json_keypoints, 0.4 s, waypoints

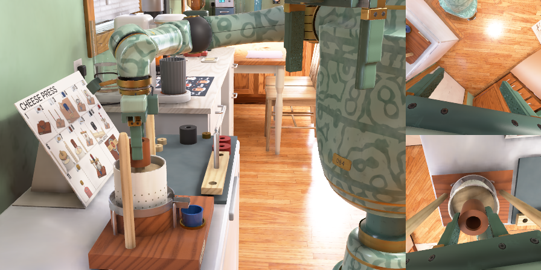R 554 -146 1035, 0 0 -100, -36 -93 0, 46. L 450 325 1269, 0 0 -100, -9 100 0, 110. Base. Camera 809 796 1375, -37 -88 -31, -92 39 -1
{"right": {"points": [554.4, -145.6, 1154.6, 565.8, -114.7, 1034.5, 542.1, -176.8, 1034.7]}, "left": {"points": [450.2, 324.9, 1388.9, 444.3, 389.5, 1268.8, 456.3, 260.0, 1269.0]}, "base": [0.0, 0.0, 0.000]}

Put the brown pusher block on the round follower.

{"right": {"points": [553.6, -146.1, 1136.2, 563.4, -119.7, 1016.1, 543.3, -172.4, 1016.2]}, "left": {"points": [449.9, 324.8, 1389.1, 444.0, 389.3, 1269.0, 456.0, 259.9, 1269.2]}}
